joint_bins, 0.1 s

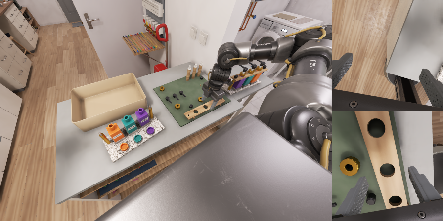R joints 115 78 -132 119 -72 -4 43, 360 -504 68, 0 0 -100, -100 9 0, 66. L joints 132 39 -131 101 -72 28 145, 523 357 268, 0 0 -100, 0 -100 0, 110. Torso joints 798. Base. Head -34 53. Camera 112 -41 605, 50 -34 -80, -56 -83 0

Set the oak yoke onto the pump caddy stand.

124 127 129 127 130 127 126 154 128 128 128 127 128 129 128 255 127 128 128 128 128 128
